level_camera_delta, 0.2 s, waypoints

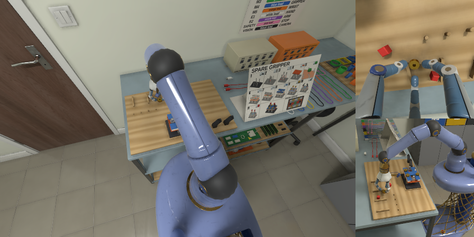R -112 674 588, 0 100 0, -91 0 41, 37, tips 0 -26 147, 23 13 147, -23 13 147. Base. Head -15 57. Camera 728, 0 84 54, 100 0 0

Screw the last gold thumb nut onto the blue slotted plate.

R499514500500500500500i500500500m500500500 B500500500
